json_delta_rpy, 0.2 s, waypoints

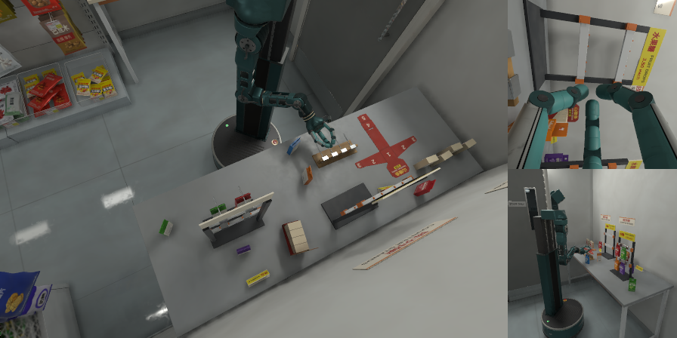R 206 445 153, 66 75 11, 22 -33 92, 12, tips 0 -14 153, 12 7 153, -12 7 153. Base. Camera 846 229 1226, -35 -6 -94, -34 94 7

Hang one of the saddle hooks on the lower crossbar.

{"arm": {"position": {"x": -5.4, "y": -7.8, "z": -14.7}, "rotation": {"roll": 2.1, "pitch": 9.4, "yaw": -1.1}, "thumb": {"thumb_x": 0.0, "thumb_y": -0.2, "thumb_z": 0.1}, "index": {"index_x": 0.1, "index_y": 0.5, "index_z": 0.1}, "middle": {"middle_x": -0.5, "middle_y": -0.3, "middle_z": 0.1}}}
